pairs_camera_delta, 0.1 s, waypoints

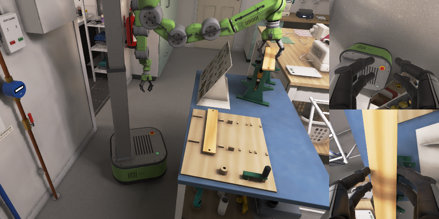R 550 -278 1183, 14 86 50, -90 -10 43, 49, tips 18 -34 147, 18 31 146, -18 32 146, -18 -33 146. L -168 -179 2061, -5 92 38, 91 -12 40, 40, tips 18 28 147, 18 -27 147, -18 -27 147, -18 27 147. Base. Camera 1574, 3 -82 -56

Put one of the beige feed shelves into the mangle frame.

R: position x=-10 y=-63 z=+105 grip=-15 thumb thumb_x=+0 thumb_y=+10 thumb_z=-2 index index_x=+0 index_y=-14 index_z=-4 middle middle_x=+0 middle_y=-14 middle_z=-3 ring ring_x=+0 ring_y=+14 ring_z=-3 | L: position x=-1 y=+0 z=+0 rotation rx=+0.1 ry=+0.2 rz=-0.2 grip=-1 thumb thumb_x=+0 thumb_y=+0 thumb_z=+0 index index_x=+0 index_y=+0 index_z=+0 middle middle_x=+0 middle_y=+0 middle_z=+0 ring ring_x=+0 ring_y=+0 ring_z=+0 | base forward=+0 left=+0 turn_left=+0.0
